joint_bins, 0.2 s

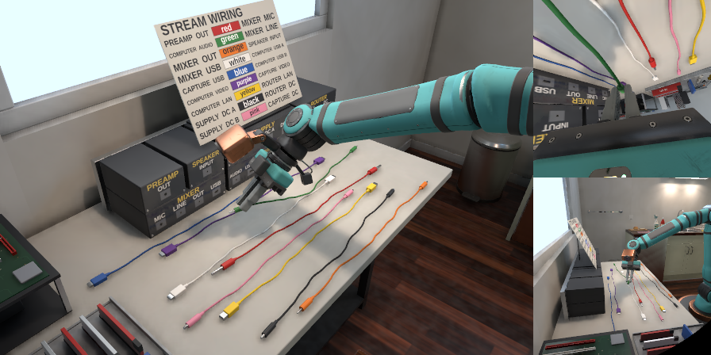R joints 2 7 109 51 56 -95, 754 124 94, 27 64 -72, -92 40 1, 10. Camera 201 656 677, 56 -62 -56, -74 -67 0

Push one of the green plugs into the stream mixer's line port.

120 121 131 117 107 165 0
